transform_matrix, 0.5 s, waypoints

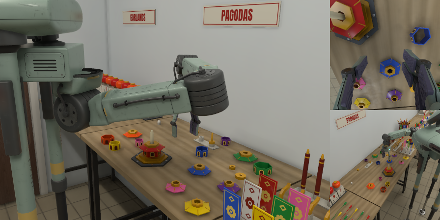R 550 219 126, -1 -1 -100, 93 36 -2, 69. Base. Camera 402 -844 507, 7 96 -27, 100 -7 1
matrix: -0.362 0.932 -0.015 0.550 0.932 0.362 -0.005 0.219 0.000 -0.016 -1.000 0.126; gripper: 0.069
base: 0.000 0.000 0.000

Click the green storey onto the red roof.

matrix: -0.151 0.989 -0.002 0.727 0.989 0.151 -0.004 0.156 -0.003 -0.003 -1.000 0.088
